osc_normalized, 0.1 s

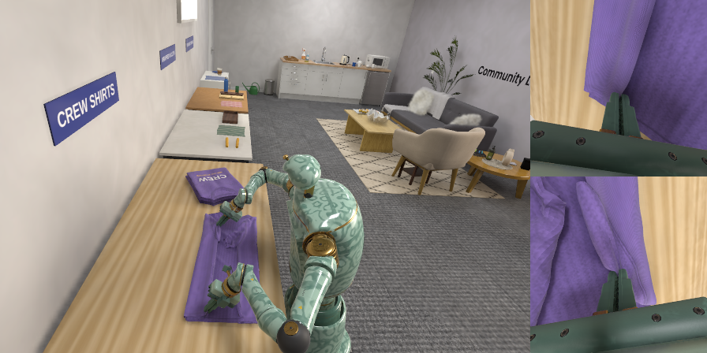R 503 -243 817, 58 3 -81, 81 -1 58, 3. L 514 262 808, 58 1 -82, -82 1 -58, 2. Base. Camera 453 1035 1781, -11 -88 -46, -99 7 9

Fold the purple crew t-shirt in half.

[-0.003, -0.003, 0.000, 0.000, 0.000, 0.000, 0.98, 0.000, 0.000, 0.000, 0.000, 0.000, 0.000, 0.97, 0.000, 0.000, 0.000]
